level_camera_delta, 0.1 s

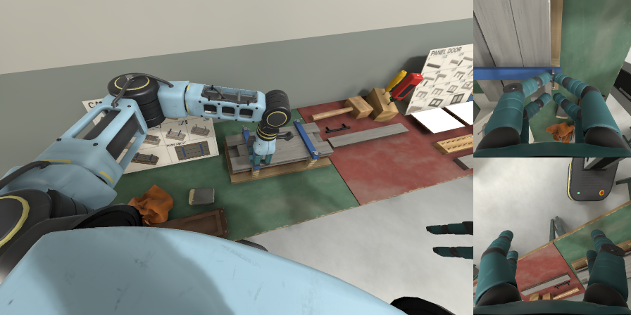R 439 328 6, 0 100 0, -96 0 27, 112, tips 19 -66 131, 19 66 131, -19 66 131, -19 -66 131. L 71 478 291, -10 99 -2, 19 0 -98, 2, tips 19 9 131, 19 -9 131, -19 -10 131, -19 9 131. Base. Head 16 58. Camera 618, 0 85 53, 100 0 0

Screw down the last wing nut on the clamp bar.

R500500500500500500500i500500500r500500500 L478494509497500519498t500497500i500505500m500504500r500497500 B500500500
